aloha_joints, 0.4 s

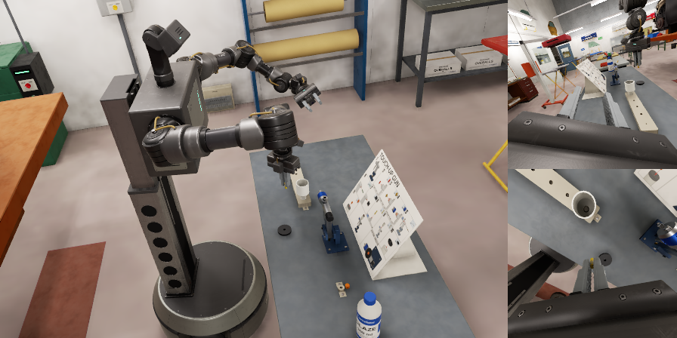R joints 103 16 -112 119 -67 2 136, 430 -118 903, 0 0 -100, 83 -56 0, 7. L joints 69 61 -108 81 32 54 -125, 570 308 968, 27 -96 1, -85 -24 -47, 41. Torso joints 715. Base. Camera 482 -1408 1967, -10 79 -61, 99 3 -12
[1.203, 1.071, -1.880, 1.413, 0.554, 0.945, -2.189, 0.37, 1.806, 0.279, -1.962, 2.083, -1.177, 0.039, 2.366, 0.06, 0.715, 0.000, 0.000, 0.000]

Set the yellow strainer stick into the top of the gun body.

[1.203, 1.070, -1.880, 1.412, 0.554, 0.946, -2.189, 0.37, 1.860, 0.375, -1.970, 1.969, -1.199, 0.134, 2.164, 0.00, 0.715, 0.000, 0.000, 0.000]
